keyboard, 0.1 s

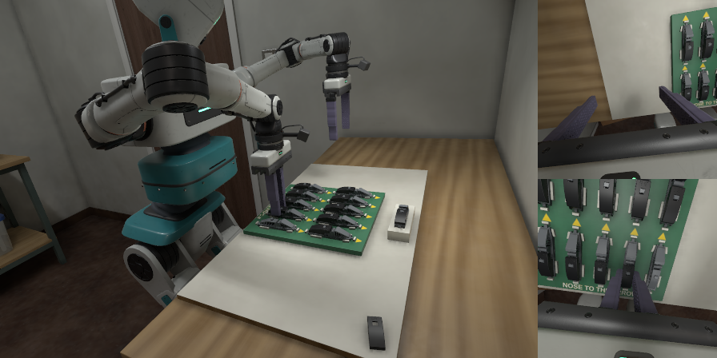R -21 378 731, 0 100 0, -46 0 -89, 21. L 200 262 1003, 0 100 0, -47 0 -88, 128. Base. Camera 426, -5 37 93, 99 12 0

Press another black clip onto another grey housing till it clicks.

R> f4 x21
